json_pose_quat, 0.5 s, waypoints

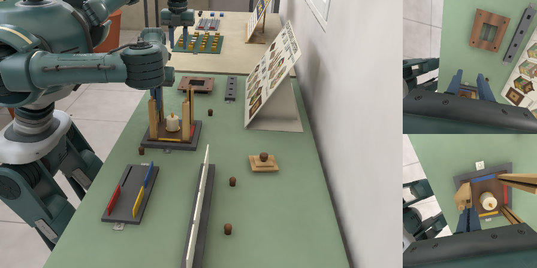R 313 81 102, 0 0 -100, 100 0 0, 3. L 342 336 215, 0 0 -100, 100 1 0, 34. Base. Camera 564 -963 621, -9 86 -51, 99 11 1
{"right": {"position": [0.313, 0.081, 0.102], "rotation": [0.002, -0.707, -0.707, 0.000], "gripper": 0.003}, "left": {"position": [0.342, 0.336, 0.215], "rotation": [0.000, -0.705, -0.709, -0.001], "gripper": 0.034}, "base": [0.000, 0.000, 0.000]}

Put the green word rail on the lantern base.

{"right": {"position": [0.313, 0.081, 0.057], "rotation": [0.004, -0.705, -0.709, -0.002], "gripper": 0.000}}
